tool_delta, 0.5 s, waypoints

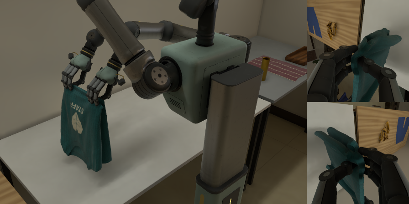R -215 662 1126, -45 78 -43, -55 -62 -56, 5, tips 0 -8 142, 23 9 145, 0 15 146, -23 9 145. L -344 662 1249, -45 78 -44, 55 63 55, 4, tips 0 7 142, 23 -9 145, 0 -15 147, -23 -9 145. Base. Camera 1064, 1 51 86, 100 -2 0

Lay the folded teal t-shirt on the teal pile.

R481469476515507491495t500510495i500496498m500491496r500496498 L517517487485493491496t500490495i500505498m500511496r500506498
